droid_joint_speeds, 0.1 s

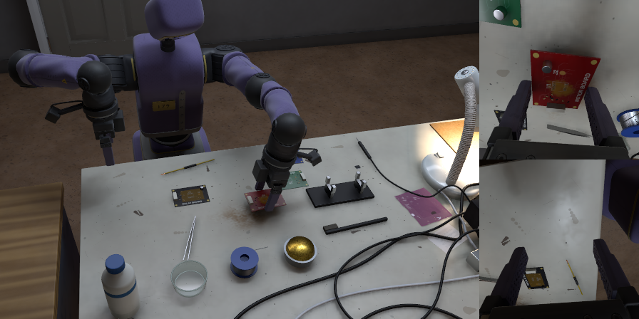R joints 148 47 -106 97 119 -100 139, 400 -172 101, 0 0 -100, -100 1 0, 68. L joints 119 14 -87 24 101 -100 105, 549 144 37, 1 -20 -98, 100 4 0, 55. Torso joints 88. Camera 1189 -106 723, -73 21 -65, 25 97 4

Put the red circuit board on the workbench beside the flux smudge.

[0.00, 0.00, 0.00, 0.00, 0.00, 0.00, 0.00, 0.00, 0.04, 0.69, 0.08, 1.58, 0.10, 0.04, 0.82, 0.28, 0.000]
